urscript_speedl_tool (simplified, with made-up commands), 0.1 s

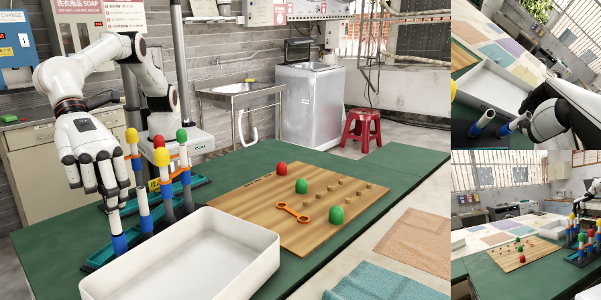R -259 320 603, 3 100 -9, 63 -9 -77, 12, tips 22 51 176, 34 83 177, 8 86 178, -14 61 79, -31 59 72. Base. Camera 1317, -2 34 94, 100 6 0

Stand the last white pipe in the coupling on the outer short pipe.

speedl(in_tool([0.002, -0.004, 0.042, 0.00, 0.00, 0.00]), a=5)
rq_move(255)
set_thumb([0.000, 0.000, 0.000])
set_index([0.000, 0.000, 0.000])
set_middle([0.000, 0.000, 0.000])
set_ring([0.000, 0.000, 0.000])
set_little([0.000, 0.000, 0.000])
set_base([0.000, 0.000, 0.00])
